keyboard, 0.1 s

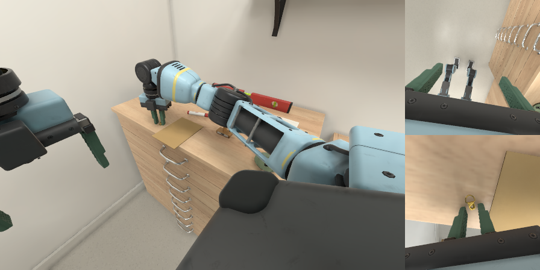R -184 361 554, -1 100 1, 97 1 -26, 22. L -207 192 129, 0 100 0, 60 0 80, 110. Camera 378, 0 62 79, 100 0 0

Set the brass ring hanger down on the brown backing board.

R> f2
